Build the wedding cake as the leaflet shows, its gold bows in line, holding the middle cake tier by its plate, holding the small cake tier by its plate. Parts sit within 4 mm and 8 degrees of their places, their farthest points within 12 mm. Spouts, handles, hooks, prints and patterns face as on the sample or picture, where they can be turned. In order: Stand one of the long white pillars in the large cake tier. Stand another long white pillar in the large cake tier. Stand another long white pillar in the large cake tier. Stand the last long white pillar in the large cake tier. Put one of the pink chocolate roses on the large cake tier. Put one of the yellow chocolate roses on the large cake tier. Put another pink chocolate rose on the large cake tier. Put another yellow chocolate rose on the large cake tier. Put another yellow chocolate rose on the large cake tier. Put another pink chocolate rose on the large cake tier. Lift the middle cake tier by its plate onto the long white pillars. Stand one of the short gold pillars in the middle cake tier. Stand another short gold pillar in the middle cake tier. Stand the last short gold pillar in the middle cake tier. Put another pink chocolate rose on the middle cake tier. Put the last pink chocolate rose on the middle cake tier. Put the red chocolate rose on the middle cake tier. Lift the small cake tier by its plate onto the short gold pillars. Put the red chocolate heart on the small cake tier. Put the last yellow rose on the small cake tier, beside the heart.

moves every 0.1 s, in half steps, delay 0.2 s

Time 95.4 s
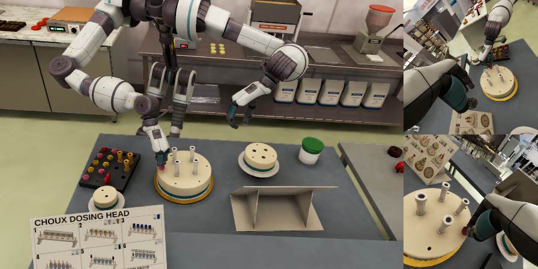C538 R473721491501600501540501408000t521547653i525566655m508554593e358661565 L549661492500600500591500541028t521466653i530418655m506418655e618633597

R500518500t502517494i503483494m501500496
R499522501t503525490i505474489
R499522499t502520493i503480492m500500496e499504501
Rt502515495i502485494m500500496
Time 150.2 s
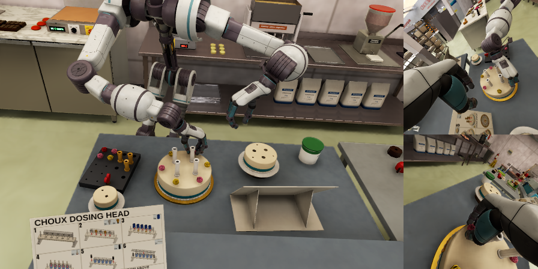C538 R507728522500600501597499525015t522541653i530575654m506576654e381661557 L549661492500600500591500541028t521466653i530418655m506418655e618633598

hold
hold
R500512500t501508498i500495499m501497499
R500506500t500500501i500499500m501500500
Rt500499500i500501500
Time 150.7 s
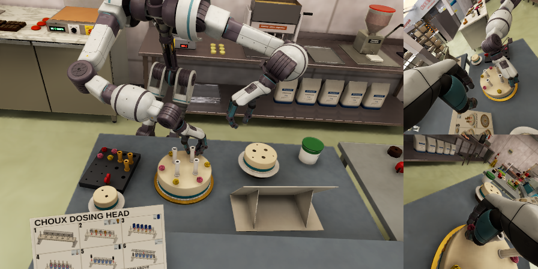C538 R507728522500600500597500525015t522541652i530575654m505576654e382661557 L549661492500600500591500541028t521466653i530418655m506418655e618633597

Rm500501500
R500504500t500499500i500501500
R500498500t500499500i500501500m500501500
R500482500t500496500i500504500m500504500
R500462500t500496500i500504500m500504500
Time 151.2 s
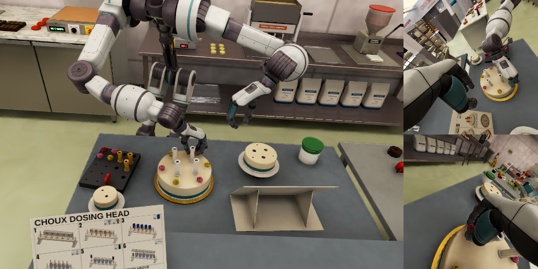C538 R507728522500600501597500525018t522539653i530577654m506578654e382661557 L549661492500600500591500541028t521466653i530418655m506418655e618633598

R500438500
R500422500t500498500e490458482
R500412500i500501500e490450480
R500416500t500499500i500501500e491454481
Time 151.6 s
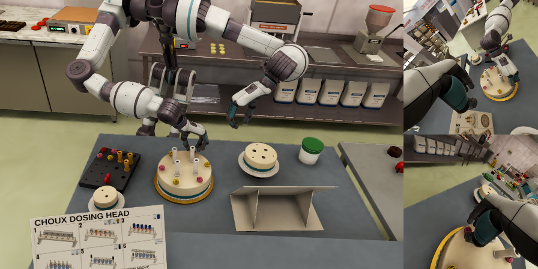C538 R507721521500600501597500525026t522535653i530581654m506582654e380658556 L549661492500600500591500541028t521466653i530418655m506418655e618633597

R500432500
R500450500i500501500
R499474499
hold
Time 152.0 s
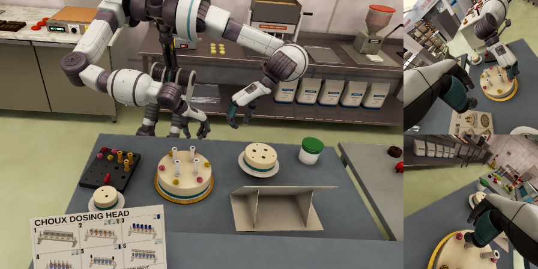C538 R507703521500600500597499525028t522534653i530582654m506583654e378649552 L549661492500600500591500541028t521466653i530418655m506418655e618633597

hold
hold
hold
hold
hold
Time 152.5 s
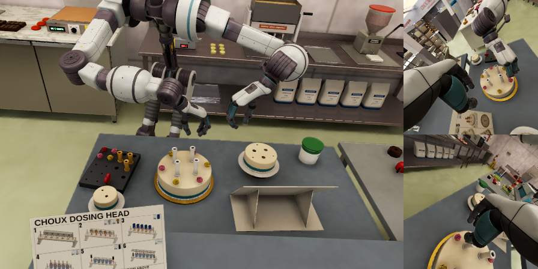C538 R507700521500600501597499525028t521534653i530583654m506583654e378647551 L549661492500600500591500541028t521466653i530418655m506418655e618633597

R500500500
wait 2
B497501504
B490502517
B480504535
B470505551
B463506561
B461507564
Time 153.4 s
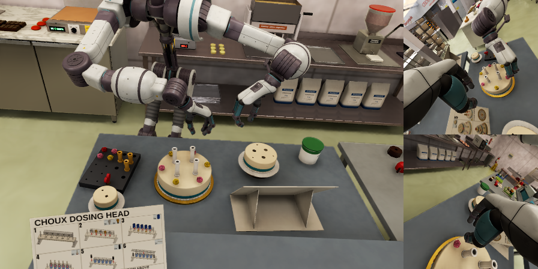C538 R515700526501600501595499530028t521534653i530583654m506583654e385647551 L558661499500600501589499546028t521466653i530418655m506418655e623633609

B464507560
R494500497 B470505550
B479503536
B490502519
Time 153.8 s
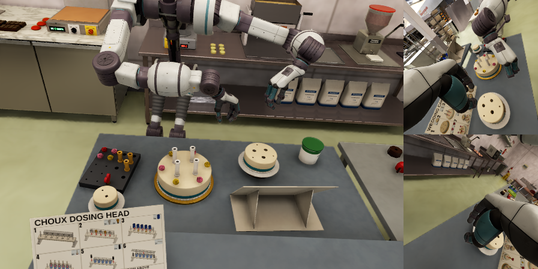C538 R546700555500600501588500547028t521534653i530583654m506583654e414647553 L594661536499600500579501561028t521466653i530418655m506418655e636634654

hold
hold
hold
hold
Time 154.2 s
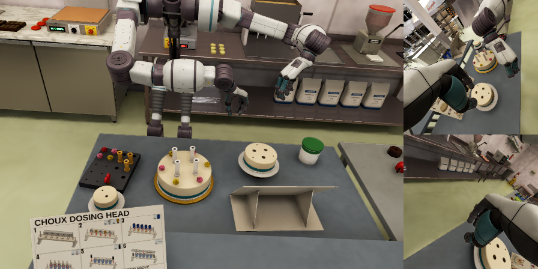C538 R556699566500600500585500553028t521534653i530583654m506583654e424647556 L604660551499600500574501567028t521466653i530418655m506418655e639634672

hold
hold
hold
hold
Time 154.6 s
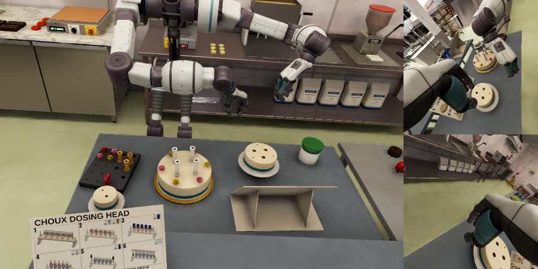C538 R555700565500600501585499553028t521534653i530583654m506583654e423647555 L604661549500600500575500567028t521466653i530418655m506418655e639633671

hold
R502504487503508500500t500498500i500502500m500502500 L500510500500492503500
R504508475504518499500t500495500i500504500m500505500 L503520500498482504500t500504501i500496500m500496500
R506516459506526497500 L506534500500474506500t500505501i500495500m500495500
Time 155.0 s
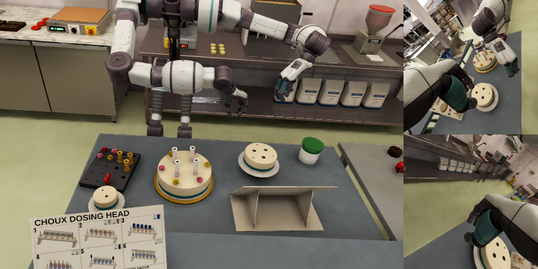C538 R555700565500600501585499553028t521534653i530583654m506583654e423647555 L604661549500600500575500567028t521466653i530418655m506418655e639633671

R507518448509532498500 L507540499498468507500t500504500
R506520444509534498500 L506544497498464507500
R507520445509536498500e490508504 L504542499498464507500
R508520447509536498500 L506542500500464508500
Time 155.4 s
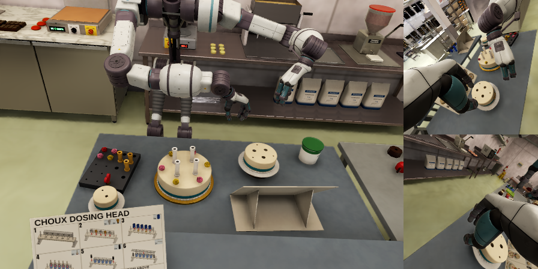C538 R557703557501600506593497537037t521529653i530586654m506587654e422650556 L605667549495600500561503579037t521470654i530413655m506413655e637639676

R508518447507536496500 L506544500498464510500
R508520447509536498500 L506546500497464508500
R509520444509534498500 L504544499498464507500e486522532
R507520445506534497500 L504542499498464507500
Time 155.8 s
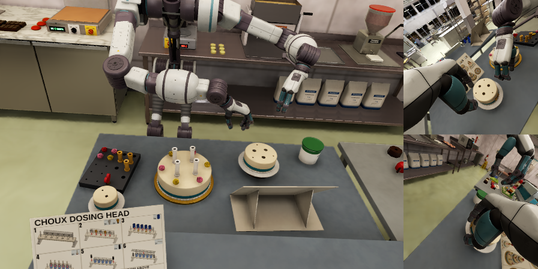C538 R558707545505599512599494510038t521529653i530587654m506588654e420652557 L606676549489599498537506592038t521471653i530413655m506413655e634646683

R508520447506536497500 L506544500498466507500
R508518447507536496500e501504501 L506542500498466507500
R508520447509536498500 L506544500498464507500
R507520445507536499500 L504544499498464507500
